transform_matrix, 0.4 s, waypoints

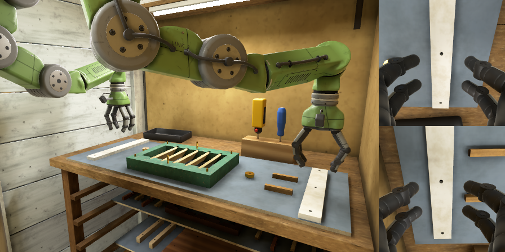R 535 -434 90, 0 1 -100, -15 99 1, 55, tips 18 -36 146, 18 35 146, -18 36 146, -18 -36 147. L 452 299 106, 0 1 -100, -14 99 0, 55, tips 18 36 147, 18 -36 147, -18 -36 147, -18 36 146. Base. Camera -146 -565 310, 76 62 -20, 63 -77 -1
right matrix: -0.989 -0.151 0.003 0.535 -0.151 0.989 0.007 -0.434 -0.004 0.006 -1.000 0.090; gripper: 0.055; thumb: 0.018 -0.036 0.146; index: 0.018 0.035 0.146; middle: -0.018 0.036 0.146; ring: -0.018 -0.036 0.147
left matrix: -0.990 -0.141 0.003 0.452 -0.141 0.990 0.005 0.299 -0.003 0.005 -1.000 0.106; gripper: 0.055; thumb: 0.018 0.036 0.147; index: 0.018 -0.036 0.147; middle: -0.018 -0.036 0.147; ring: -0.018 0.036 0.146
base: 0.000 0.000 0.000

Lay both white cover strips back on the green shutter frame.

right matrix: -0.990 -0.142 0.003 0.532 -0.142 0.990 0.000 -0.436 -0.003 0.000 -1.000 0.034; gripper: 0.056; index: 0.018 0.035 0.147; middle: -0.018 0.036 0.147
left matrix: -0.989 -0.148 -0.001 0.453 -0.148 0.989 -0.004 0.299 0.002 -0.003 -1.000 0.035; gripper: 0.056
